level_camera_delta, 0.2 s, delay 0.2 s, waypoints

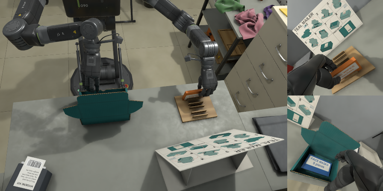R -125 794 545, 1 100 10, -3 10 -99, 92, tips 15 -7 125, 21 100 125, 4 100 125, -12 101 122, -28 100 105. L 376 929 593, 1 100 -5, -21 5 98, 12, tips 15 -32 125, 21 -59 125, 4 -58 126, -13 -58 122, -28 -57 110. Base. Camera 1800, 8 86 51, 100 -9 0

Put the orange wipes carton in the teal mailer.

R500501500501500500499t500500499i500500500m500500500r500500500l500500500 L500491499500501500488t501489497i500505499m500503499r500503500l500502500 B500501500
